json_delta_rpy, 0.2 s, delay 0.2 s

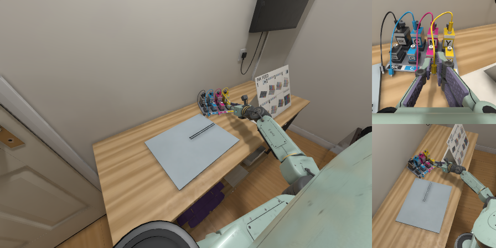R 655 -648 83, 89 -27 -37, -30 -96 0, 11. Base. Head -32 41. Camera 228 -44 527, 64 -39 -66, -52 -85 0

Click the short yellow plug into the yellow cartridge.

{"arm": {"position": {"x": -9.5, "y": -15.5, "z": 6.4}, "rotation": {"roll": -2.2, "pitch": -7.2, "yaw": 0.5}, "grip": 0.06}}
